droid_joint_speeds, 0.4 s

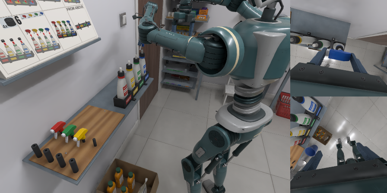R joints 114 2 -88 78 -67 97 -101, 411 69 355, 0 0 -100, 0 -100 0, 110. L joints 94 23 -79 61 71 -100 74, 627 210 280, 19 19 -96, 64 -77 -2, 74. Torso joints 482. Base. Camera -355 739 611, 72 -41 -56, -49 -87 1

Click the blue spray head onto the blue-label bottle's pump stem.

[0.00, 0.00, 0.00, 0.00, 0.00, 0.00, 0.00, 0.00, -0.02, 0.01, 0.00, 0.01, -0.01, 0.02, 0.00, 0.44, 0.000, 0.000, 0.000, 0.000]
